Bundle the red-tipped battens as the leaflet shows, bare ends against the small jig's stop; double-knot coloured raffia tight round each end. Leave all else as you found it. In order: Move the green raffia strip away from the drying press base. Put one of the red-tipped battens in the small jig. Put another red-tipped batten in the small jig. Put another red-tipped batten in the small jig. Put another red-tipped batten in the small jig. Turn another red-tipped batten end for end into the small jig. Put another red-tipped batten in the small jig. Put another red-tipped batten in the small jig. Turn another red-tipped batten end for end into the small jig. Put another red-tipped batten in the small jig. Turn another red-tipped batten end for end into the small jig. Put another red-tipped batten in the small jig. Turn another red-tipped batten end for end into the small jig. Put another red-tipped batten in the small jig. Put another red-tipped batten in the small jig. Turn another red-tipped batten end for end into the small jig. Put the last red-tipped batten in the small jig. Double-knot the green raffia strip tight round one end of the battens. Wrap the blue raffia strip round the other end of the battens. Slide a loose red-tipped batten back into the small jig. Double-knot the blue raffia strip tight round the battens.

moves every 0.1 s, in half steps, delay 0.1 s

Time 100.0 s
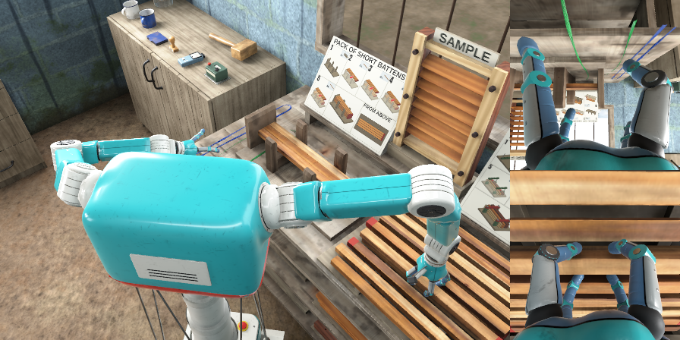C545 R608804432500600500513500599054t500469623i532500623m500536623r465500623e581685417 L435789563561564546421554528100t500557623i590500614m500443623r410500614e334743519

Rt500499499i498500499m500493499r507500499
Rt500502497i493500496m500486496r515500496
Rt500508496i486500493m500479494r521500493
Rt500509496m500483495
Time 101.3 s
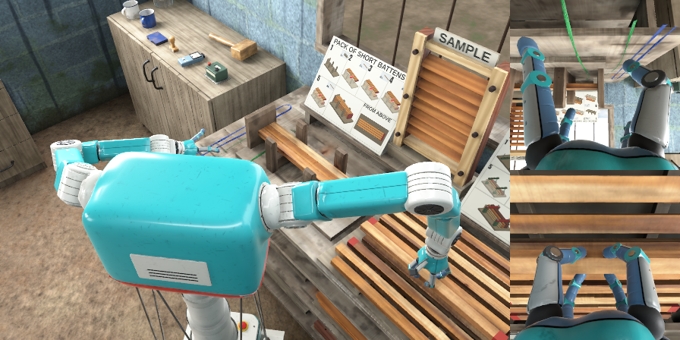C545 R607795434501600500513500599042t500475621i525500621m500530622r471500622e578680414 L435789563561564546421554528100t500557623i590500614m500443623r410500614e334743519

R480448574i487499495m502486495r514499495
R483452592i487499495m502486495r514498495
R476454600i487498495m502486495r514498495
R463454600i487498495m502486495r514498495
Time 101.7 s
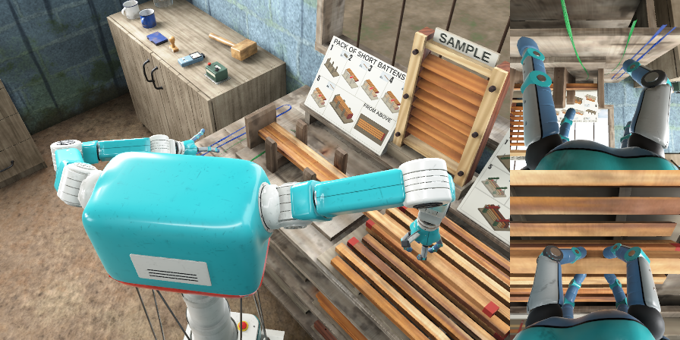C545 R603785452501600500513500599042t500475621i525500621m500530622r471500622e576675414 L435789563561564546421554528100t500557623i590500614m500443623r410500614e334743519

R448452592i487498495m502486495r514498495e508512506
R435448586i487498495m502486495r514498495
R428448584i487498495m502486495r514498495
R426452583i487498495m503486495r514498495
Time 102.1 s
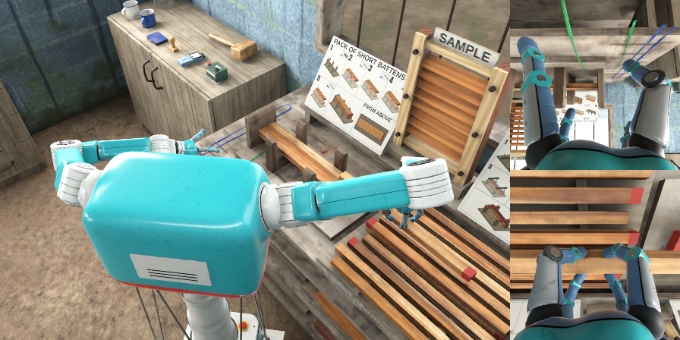C545 R591775473501600500513500599042t500475621i525500621m500530622r471500622e577677416 L435789563561564546421554528100t500557623i590500614m500443623r410500614e334743519

R425466585i487498495m503486495r514498495
R421482586i487497495m503486495r514497495
R419492587i487497494m503486495r514497495
R419496587500500500500i487497494m503486495r514497495
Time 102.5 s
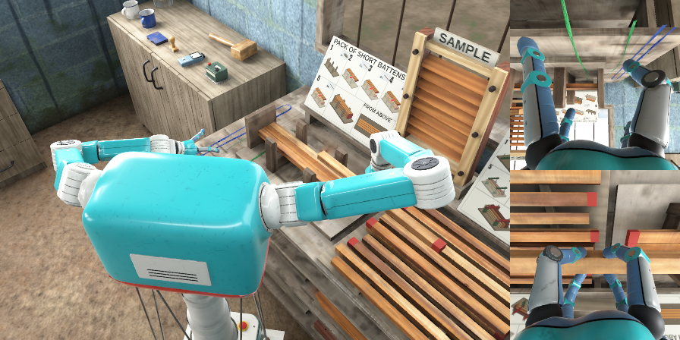C545 R575769492500600500513500599042t500475621i525500621m500530622r471500622e583685424 L435789563561564546421554528100t500557623i590500614m500443623r410500614e334743519

R419496587i487497494m503486495r514497495
R417496588i487497495m503486495r514497495
R416496586i487497495m503486495r514497495e493562609
R416494586i487497495m503486495r513497495e481552611
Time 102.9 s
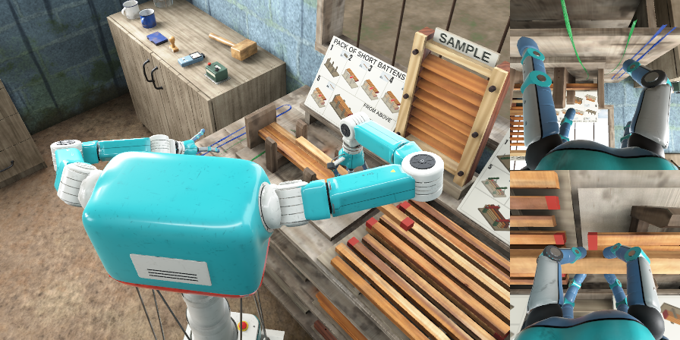C545 R559769509500600500514500599042t500475621i525500621m500530622r471500622e587702444 L435789563561564546421554528100t500557623i590500614m500443623r410500614e334743519

R416494586i487497494m503486495r513497495e470544610
R418496585i487497494m503486495r513497495 L499498498
R418496585i486497494m504486495r513497495
R420500585i487497495m504487496r513497496
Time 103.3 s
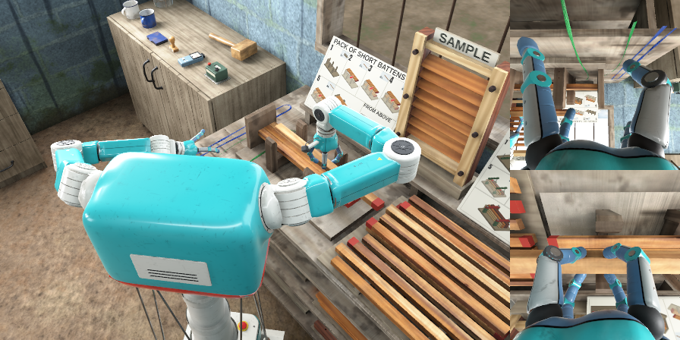C545 R539769531500600500514500599042t500475621i525500621m500530622r471500622e581712469 L435789563561564546421554528100t500557623i590500614m500443623r410500614e334743519

R430530571i486497495m504487496r513497496
R447558557i486497495m504487496r513497496
R464574539i486497494m504487495r513496495
R478572524i486497494m504487495r513496495
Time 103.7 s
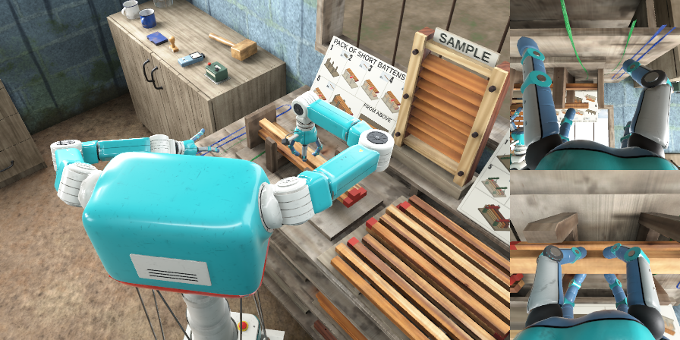C545 R527776545500600500514500599042t500475621i524500621m500530622r471500622e569720487 L435789563561564546421554528100t500557623i590500614m500443623r410500614e334743519

R488556514i486496494m504487495r513496495
R492538509i486496494m504487496r513496496
R497518503i486496494m504487496r513496496
Rt500509497i486496494m504487496r513496496
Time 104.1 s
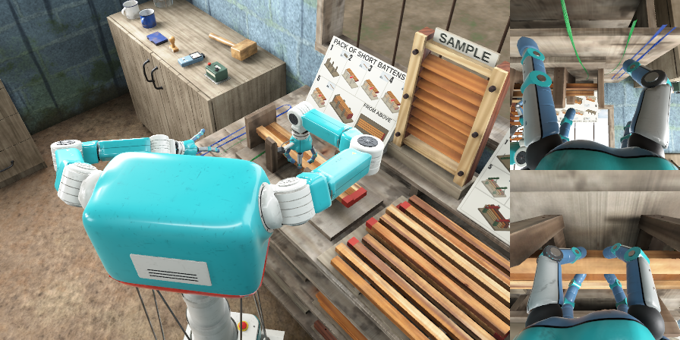C545 R523789550500600500514500599042t500475621i524500621m500530622r471500622e564727491 L435789563561564546421554528100t500557623i590500614m500443623r410500614e334743519

Ri486496494m504487496r513496496
Ri486496494m504487496r513496496
R497496499i486496494m504487496r513496496
R484500503500498500500i486496494m504487496r513496496
R472506505i486496494m504487496r513496496
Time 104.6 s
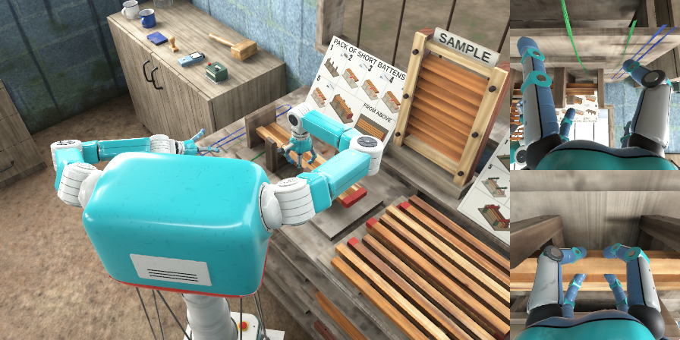C545 R523790550500600500514500599042t500475621i524500621m500530622r471500622e564728491 L436789563561564546421554528100t500557623i590500614m500443623r410500614e334743519

R477510505i486496494m505487496r513496496
R489512506i486496494m505487496r513496496
R496510501i485496494m505487496r512496496
R496506501i486496494m505487496r513496496
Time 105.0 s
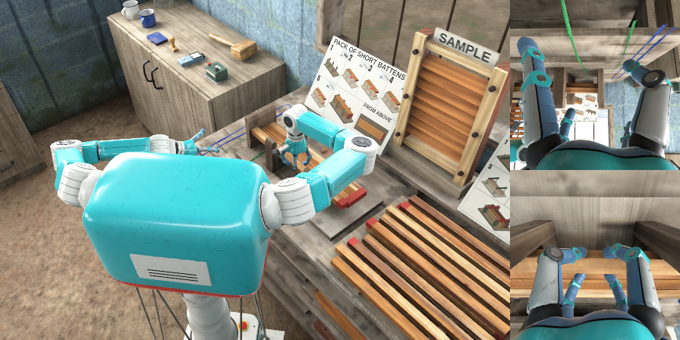C545 R519794552500600500513500599042t500475621i524500621m500530622r471500622e560730493 L436789563561564546421554528100t500557623i590500614m500443623r410500614e334743519

Ri486496494m505487496r513496495
Ri487496494m505487495r513496495
Ri488496495m505487496r513496495
Ri488496495m505488496r513496495
R496496501t500506498i491497497m503491498r510497497
Rt500502499i497499499m501497499r503499499
Rt500499500i501500500m500501500r499500500
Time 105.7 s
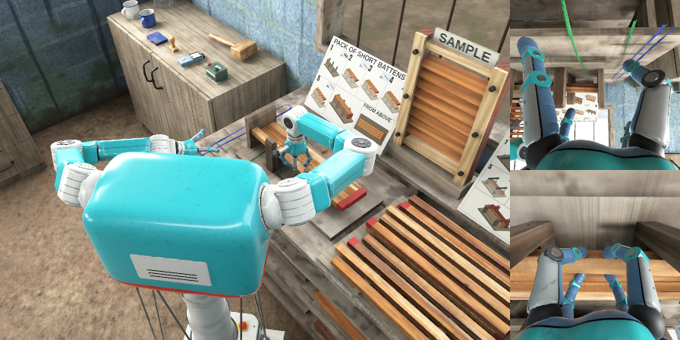C545 R519795552500600500513500599042t500475622i524500621m500530622r470500622e560730493 L436789563561564546421554528100t500557623i590500614m500443623r410500614e334743519

Rt500498500i502500500m500502500r498500500
Rt500497500i503500500m500503500r497500500
Rt500496500i504500500m500504500r496500500
Rt500493501i508500501m500505501
Rt500493501i508500501m500503501r497500500
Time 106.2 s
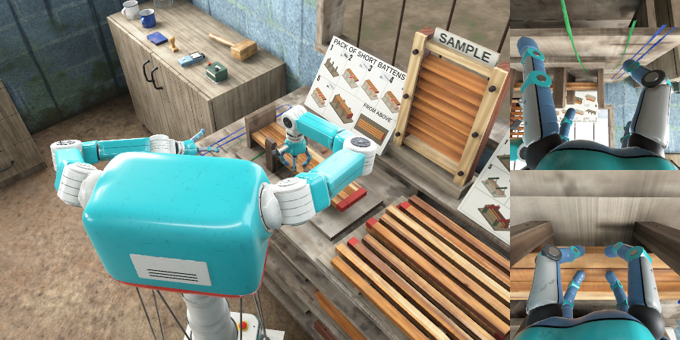C545 R519794552500600500513500599049t500471622i528500621m500533622r467500623e560730494 L435789563561564546421554528100t500557623i590500614m500443623r410500614e334743519

hold
Rt500497501i504500501r498500501
hold
Rt500499500
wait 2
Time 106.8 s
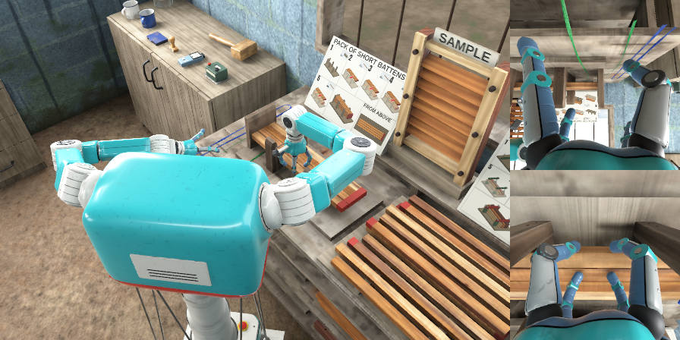C545 R519794552500600500513500599059t500464623i536500623m500536623r463500623e560730494 L435789563561564546421554528100t500557623i590500614m500443623r410500614e334743519

R501486497t500503499i496500499m500497499r504500499
R501470496t500507499i490500498m500491499r510500498
R501452496t500511497i484500495m500484496r517500495
R504436494t500498501i502500501m500502501r498500501e512464498
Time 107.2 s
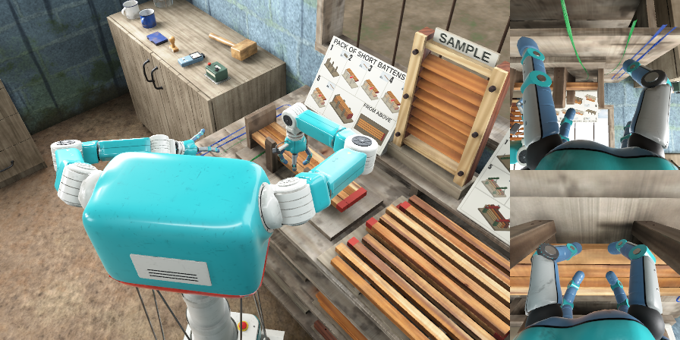C545 R519790552500600500513500599051t500468622i531500622m500532622r469500622e560729493 L435789563561564546421554528100t500557623i590500614m500443623r410500614e334743519

R511422490e517456494
R525416481500502500500m500509502e527454485
R557430463500506500500i505500501
R588450446500512500500r498500500
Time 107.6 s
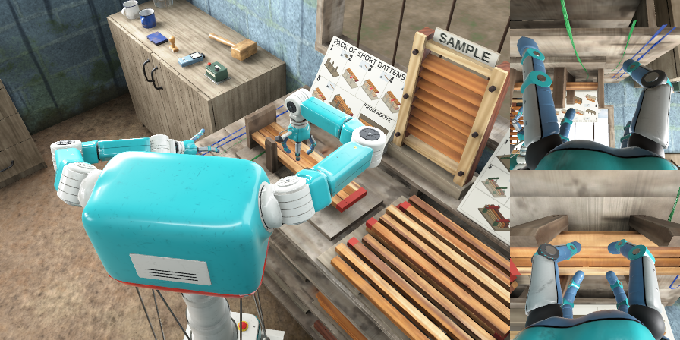C545 R523774549500600501514499599056t500465623i534500623m500534623r466500624e564720492 L435789563561564546421554528100t500557623i590500614m500443623r410500614e334743519

R600472432500536500500
R596488425498560501500
R589494425498572501500
R586496428500574500500
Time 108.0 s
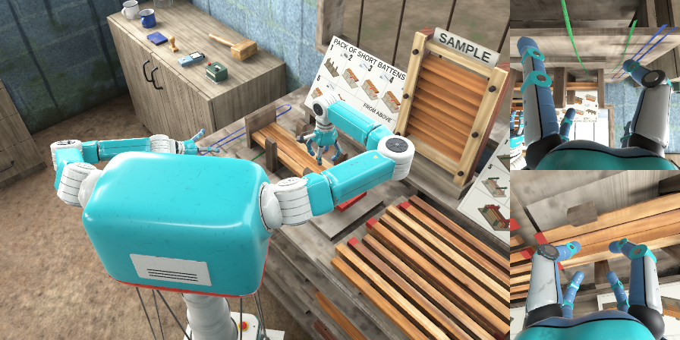C545 R541770536500600500539500592057t500465623i535500623m500535623r465500623e578714474 L436789563561564546421554528100t500557623i590500614m500443623r410500614e334743519

R585498426500574500500
R585502424500574500500
R583510419498576501500
R579516414498576501500
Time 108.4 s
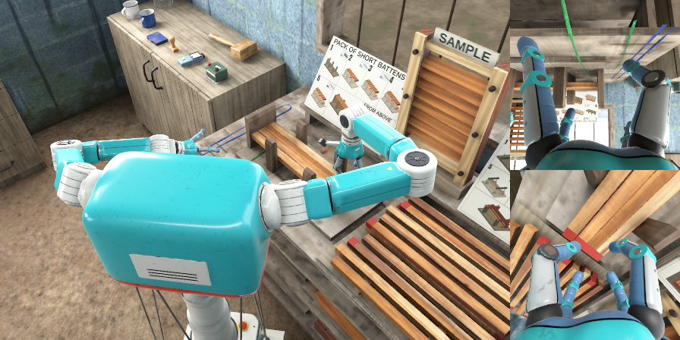C545 R562770517500600501586499551057t500465623i535500623m500535623r465500623e586707453 L435789563561564546421554528100t500557623i590500614m500443623r410500614e334743519

R576524408500576500500
R573528407500574500500
R572528405500574500500
R573528407500576500500
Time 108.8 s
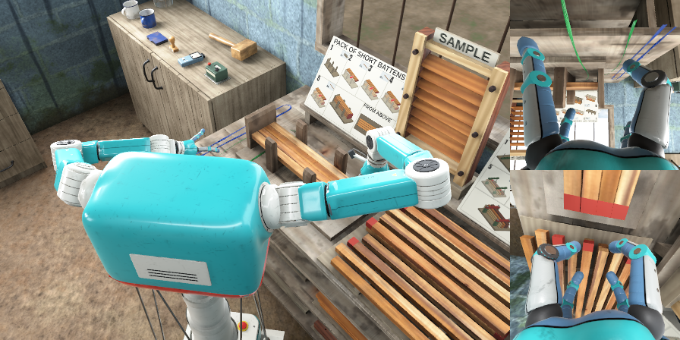C545 R578776497500600500600500496057t500465623i535500623m500535623r465500623e587695433 L435789563561564546421554528100t500557623i590500614m500443623r410500614e334743519

R573530407500574500500
R573530407500574500500
R568524411500574500500
R560520418500574500500
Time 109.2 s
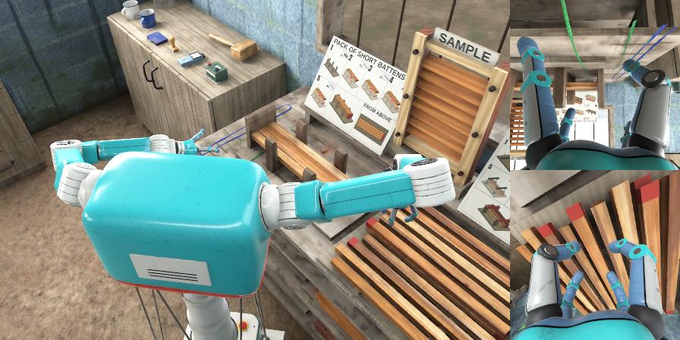C545 R594782477500600500582500443057t500465623i535500623m500535623r465500623e582684423 L435789563561564546421554528100t500557623i590500614m500443623r410500614e334743519

R550514427500574500500e490484482
R542508434500576500500
R539506437500576500500
R539506433498574501500
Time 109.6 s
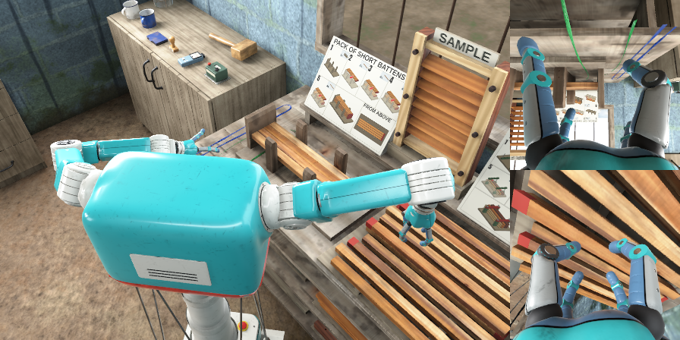C545 R604786461500600501538500407057t500465623i535500623m500535623r465500623e579679419 L436789563561564546421554528100t500557623i590500614m500443623r410500614e334743519

R551506423498570501500
R558506418500564500500
R539502445500538500500
R515498481500512500500
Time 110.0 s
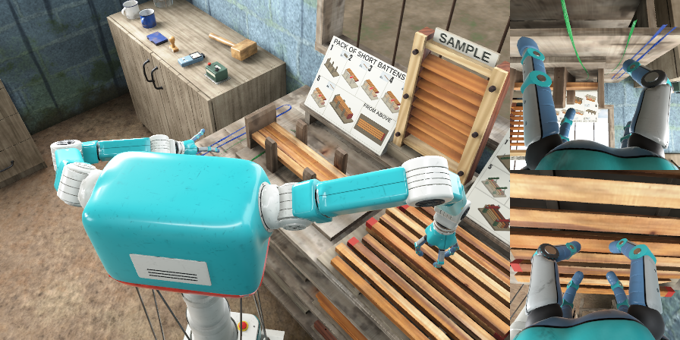C545 R615787445500600500489500401057t500465623i535500623m500535623r465500623e578677417 L436789563561564546421554528100t500557623i590500614m500443623r410500614e334743519

hold
hold
hold
hold
R497500499
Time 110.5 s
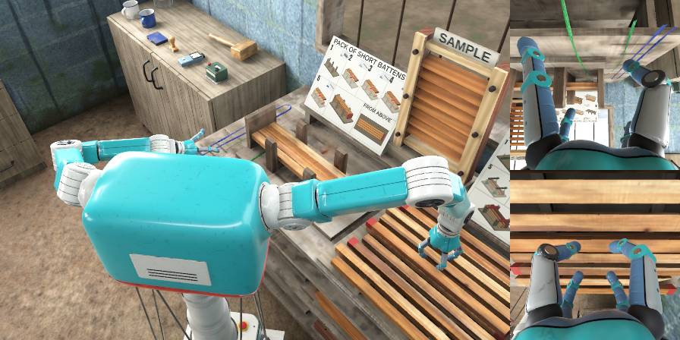C545 R616787444500600500487500401057t500465623i535500623m500535623r465500623e578678417 L435789563561564546421554528100t500557623i590500614m500443623r410500614e334743519

hold
hold
hold
R498536492
R496572487
